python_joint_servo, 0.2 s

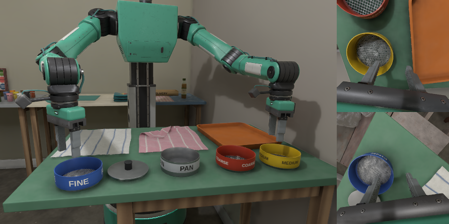R joints 52 29 -48 56 -128 88 -111, 725 -351 73, -1 -1 -100, -80 -60 1, 60. L joints 58 18 -46 40 46 -85 -101, 774 299 75, 0 0 -100, -92 39 0, 60. Torso joints 760. Base. Camera 1328 -256 297, -93 29 -21, 30 96 1
right.servo_j([0.914, 0.508, -0.835, 0.975, -2.240, 1.535, -1.943])
right.gripper.move(0.060)
left.servo_j([1.016, 0.315, -0.804, 0.706, 0.808, -1.487, -1.756])
left.gripper.move(0.060)
torso.move(0.760)
base.move(0.000, 0.000, 0.000)

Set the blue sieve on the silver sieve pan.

right.servo_j([0.913, 0.502, -0.838, 0.962, -2.243, 1.522, -1.947])
